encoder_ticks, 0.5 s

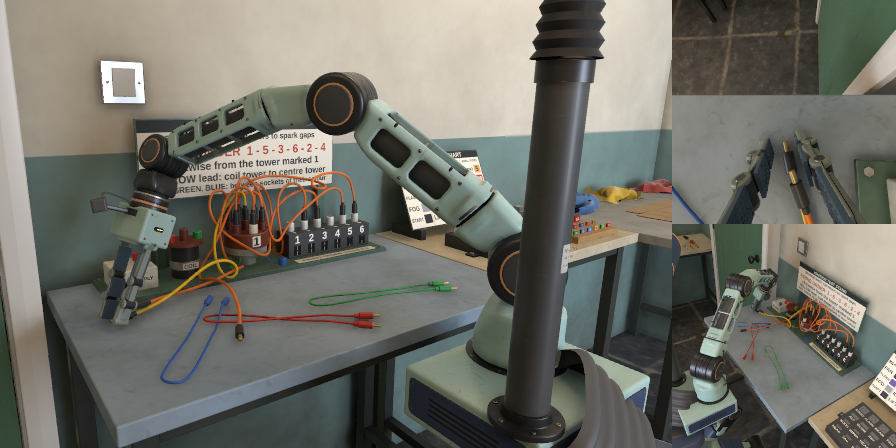R joints -37 46 -4 66 30 63 96, 506 466 27, -12 40 -91, 96 28 0, 31. Torso joints 162. Base. Camera -398 655 387, 79 -57 -23, -58 -81 2
1625,2574,2001,2797,2384,2768,3138,31,162,0,0,2048

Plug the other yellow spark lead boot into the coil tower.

1641,2531,1993,2762,2372,2846,3157,32,162,0,0,2048
